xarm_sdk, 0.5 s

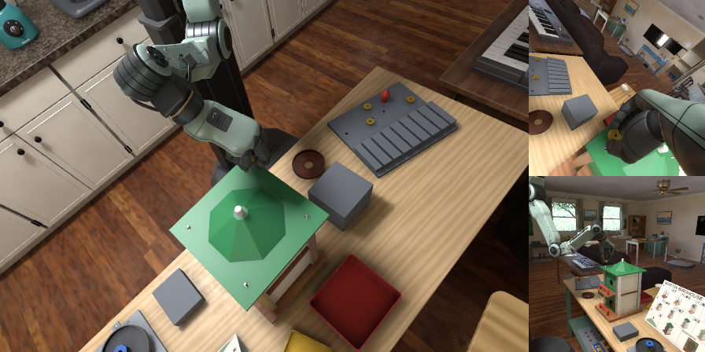R 435 -341 371, -2 -1 -100, 96 29 -2, 18, tips 20 37 149, 30 75 149, 8 75 150, -14 52 68. Base. Camera 770 -559 915, -43 31 -85, 78 60 -18
arm.set_servo_cartesian([434.7, -341.3, 371.4, -178.7, 0.1, 107.1])
arm.set_gripper_position(136)
arm.move_thumb(19.8, 37.5, 148.5)
arm.move_index(30.4, 74.5, 149.2)
arm.move_middle(8.3, 75.4, 149.5)
arm.move_ring(-13.5, 52.1, 67.7)
base.move(0.0, 0.0, 0.0)

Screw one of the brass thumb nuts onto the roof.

arm.set_servo_cartesian([423.6, -362.8, 360.7, -179.7, 0.2, 113.4])
arm.set_gripper_position(27)
arm.move_thumb(20.6, 47.7, 145.8)
arm.move_index(29.5, 69.9, 147.7)
arm.move_middle(8.2, 69.4, 147.1)
arm.move_ring(-13.5, 52.2, 67.7)
